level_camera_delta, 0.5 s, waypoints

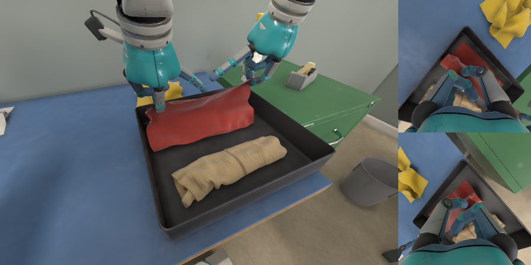R 120 148 350, -15 94 31, 35 34 -87, 0, tips 0 -1 118, -18 0 79, 0 10 123, -102 0 103. L -83 160 262, -15 94 31, -35 -34 87, 0, tips 0 0 118, -17 0 79, 0 -11 125, -98 0 106. Base. Head -26 43. Camera 267, 0 68 73, 100 0 0

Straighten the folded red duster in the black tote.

R481542538500500500501t500502499i500500500m500493496r500500500 L478549545t500498499i500500500m500504498r500500501 B500500500 E500500
